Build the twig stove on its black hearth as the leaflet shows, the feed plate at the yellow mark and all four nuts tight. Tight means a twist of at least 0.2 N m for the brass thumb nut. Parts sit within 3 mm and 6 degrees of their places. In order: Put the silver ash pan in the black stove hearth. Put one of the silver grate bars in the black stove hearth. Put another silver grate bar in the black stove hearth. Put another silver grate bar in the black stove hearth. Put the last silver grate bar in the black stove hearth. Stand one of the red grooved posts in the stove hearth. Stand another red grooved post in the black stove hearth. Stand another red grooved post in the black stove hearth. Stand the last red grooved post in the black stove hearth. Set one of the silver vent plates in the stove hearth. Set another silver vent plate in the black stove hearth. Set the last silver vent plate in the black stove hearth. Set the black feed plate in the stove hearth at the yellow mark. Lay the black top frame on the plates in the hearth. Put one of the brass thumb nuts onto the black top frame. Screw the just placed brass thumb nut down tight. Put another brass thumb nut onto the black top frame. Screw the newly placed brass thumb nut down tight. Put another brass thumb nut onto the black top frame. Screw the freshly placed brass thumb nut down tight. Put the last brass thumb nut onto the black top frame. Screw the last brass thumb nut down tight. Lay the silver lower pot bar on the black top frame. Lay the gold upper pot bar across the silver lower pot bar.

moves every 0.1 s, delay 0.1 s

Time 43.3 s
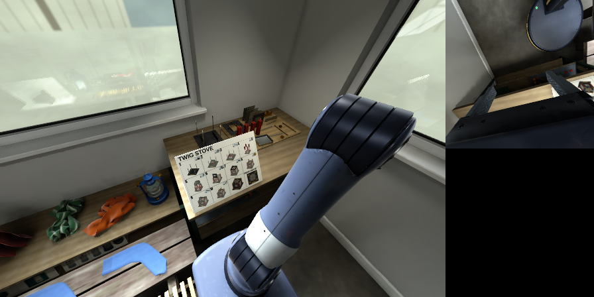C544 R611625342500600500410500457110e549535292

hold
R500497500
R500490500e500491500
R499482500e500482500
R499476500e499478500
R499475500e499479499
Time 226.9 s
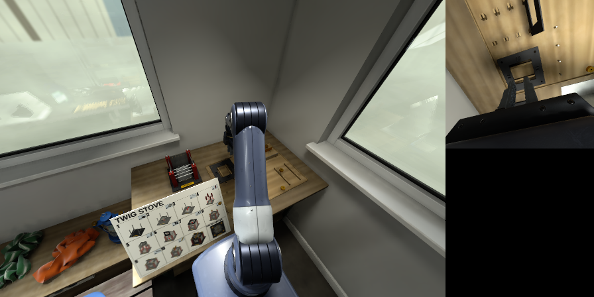C544 R518665409497600498543500410019e523559339

R554504497501500498500
R553503497
R549503497500499498500
R537503498
R523502499501500499500
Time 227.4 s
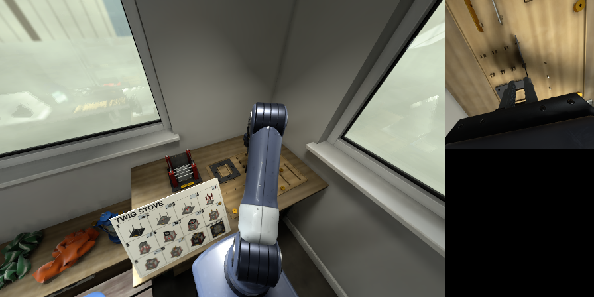C544 R546667408500600499544499410019e535560339

R511500499
hold
hold
hold
R500499499
hold
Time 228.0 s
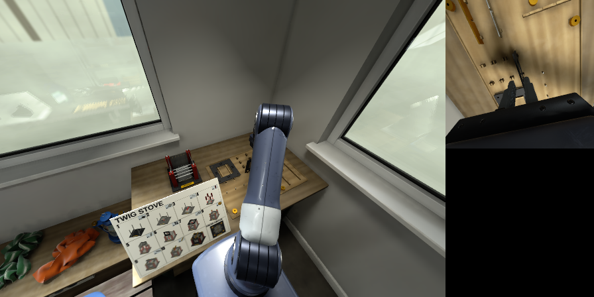C544 R550668408500600500544500410019e536560339

R499499499
hold
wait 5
R500506499
R500513500
R500519500
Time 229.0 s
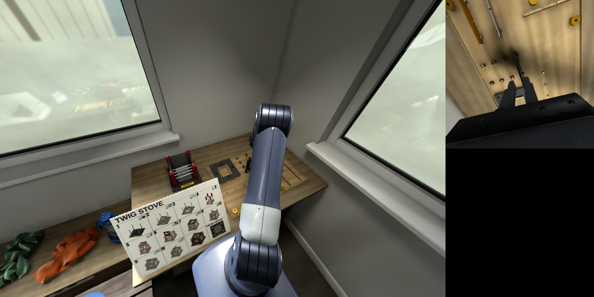C544 R550669408500600500544500410019e536562340

R500521499
R500519499
R500515499
R500508499
hold
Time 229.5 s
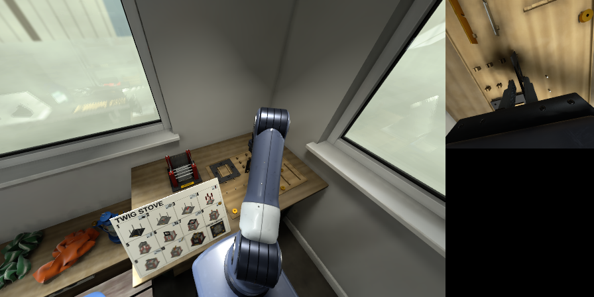C544 R550679408500600500544500410019e537566343

hold
R500499499500500500481
hold
hold
hold
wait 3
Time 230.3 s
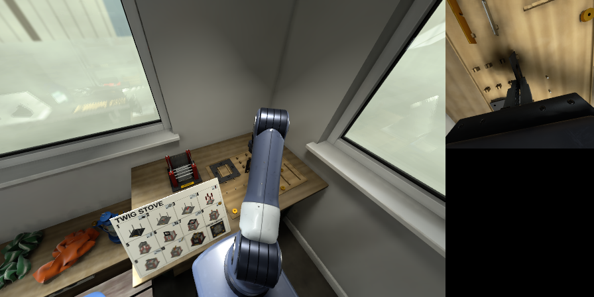C544 R550679408500600500544500410002e537566343

hold
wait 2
R500491499
R499480499
R496466498
R490455497
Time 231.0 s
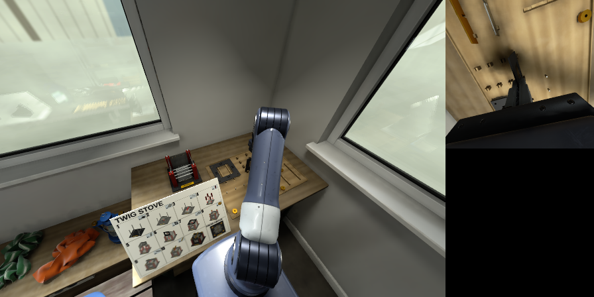C544 R550674408500600499544499410002e536562340

R477456493
R463464490
R454475488
R451482488
R449485487
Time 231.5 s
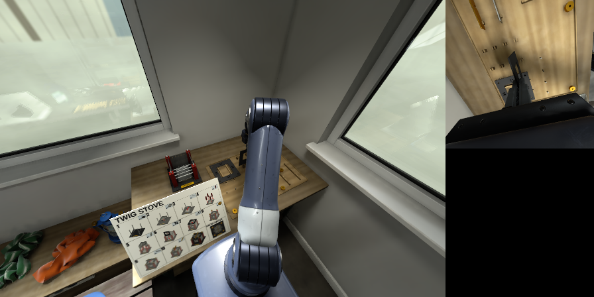C544 R532656404500600500544500410002e525551331

R449485487
R449485488
R449484487
R450485487
R450485488500501500500
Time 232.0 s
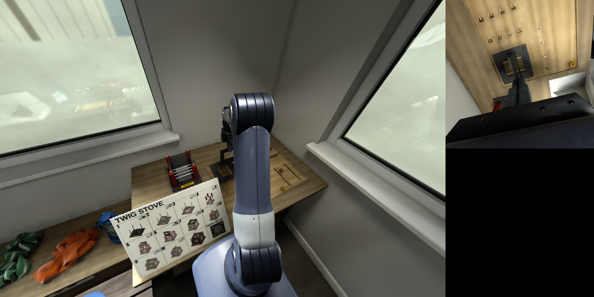C544 R504648397501600500544499410002e514546323

R449485488
R449484487
R451485488500500501500
R450485488
R450485488
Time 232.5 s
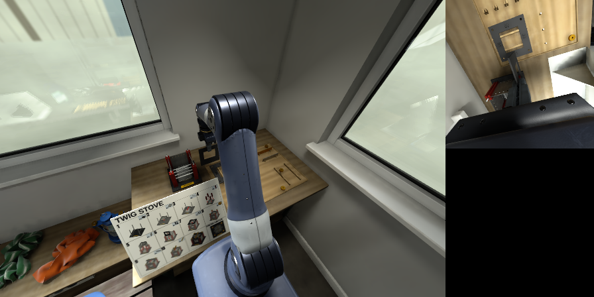C544 R476640391501600500543499410002e503544319

R451485487
R450486487
R452490488
R459506490
R468521492500501501500
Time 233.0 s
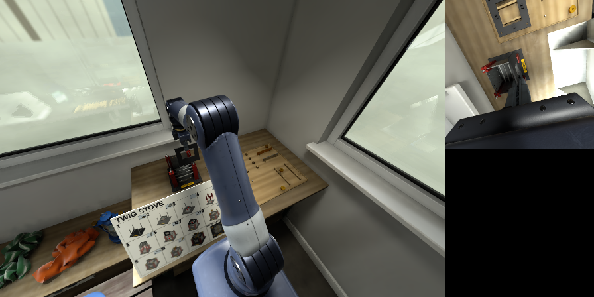C544 R449634385501600500543499410002e491548318

R483525496
R495519498
R501510499500500500500
hold
hold
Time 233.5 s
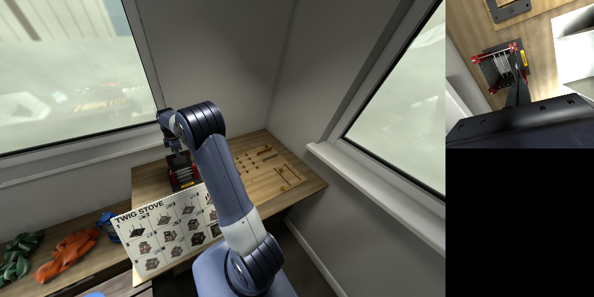C544 R442644383500600500542499409002e488551320

hold
hold
hold
R502499500
hold
hold
R502498499
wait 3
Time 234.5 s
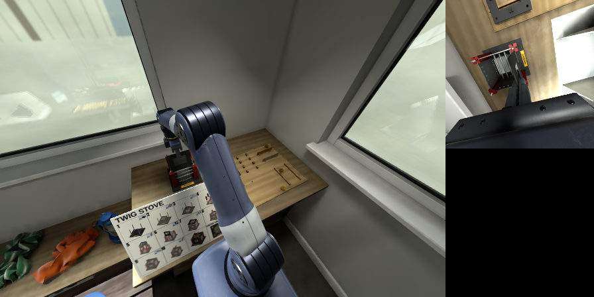C544 R443644383501600500542499409002e488551320

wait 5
R501501499
R501504499
R501506499
R501505499
R501502499
hold
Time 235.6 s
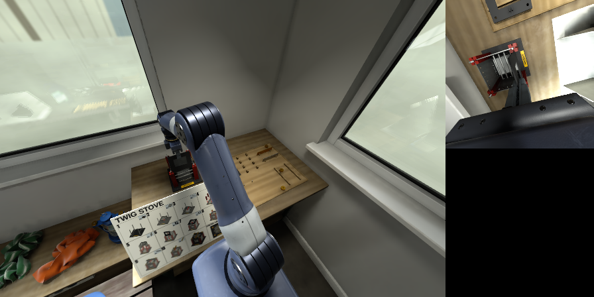C544 R443647383501600499542499409002e487551320

hold
R502507500
R502516500
R501527499
R501535499
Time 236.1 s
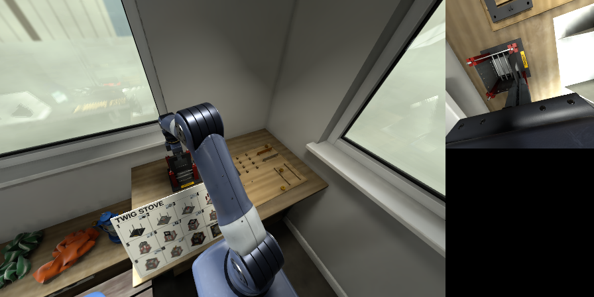C544 R443652383500600500542499409002e486554323

R501541499
R501539500
R501535499
R501530499
R501521499
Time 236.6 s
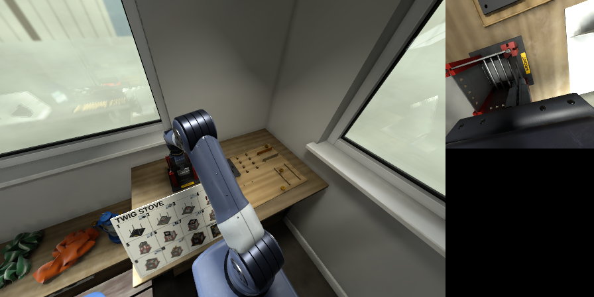C544 R443674383501600499542499409002e481563329

R501511499
R501503499
hold
hold
R501502499500499500511
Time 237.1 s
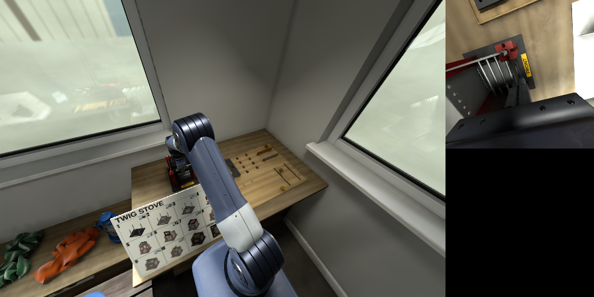C544 R443678383500600500542500409002e481564330

hold
R501502499500500500500
hold
hold
hold
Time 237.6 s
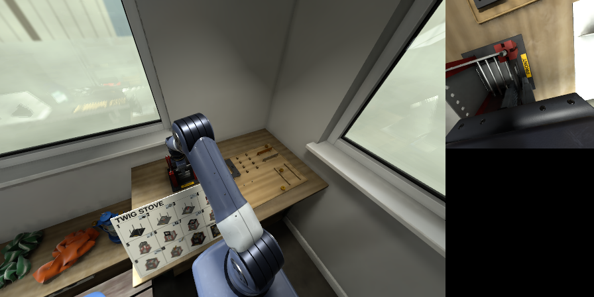C544 R443679383501600500542499409013e480564330

R501490500
R502481500
R503470500
R506465501
R517471505
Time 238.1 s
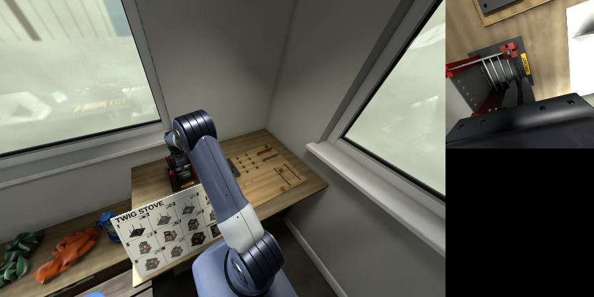C544 R444667383500600500542500409013e484559327

R530485509500500500540
R540496513500500500540
R546502515500500500540
R549505517500499500534
R549506517
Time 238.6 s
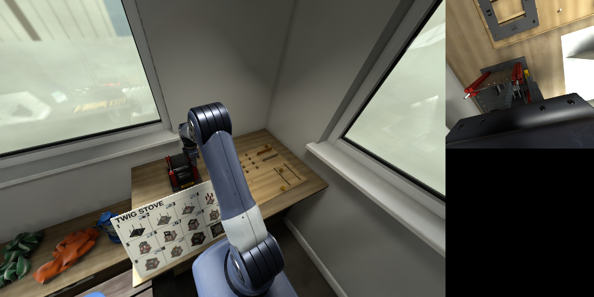C544 R465665391500600500543500410042e495555329

R549506516
R549506516
R548509516
R547513516
R541522514
